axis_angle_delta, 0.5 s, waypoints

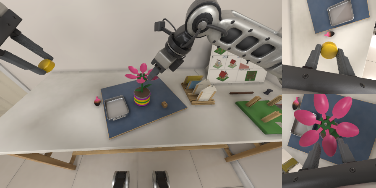R 440 -52 209, 28 38 -88, 80 -61 0, 40. L 361 266 298, 38 -20 -90, -91 9 -40, 36. Base. Head 0 45. Camera 121 0 420, 70 0 -71, 0 -100 0

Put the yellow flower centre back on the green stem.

right position: -1.0 -3.9 2.7; rotation: 0.86 -0.35 0.38 18.6
left position: 0.0 0.0 0.0; gripper: 2.6
base: 0.0 0.0 0.0
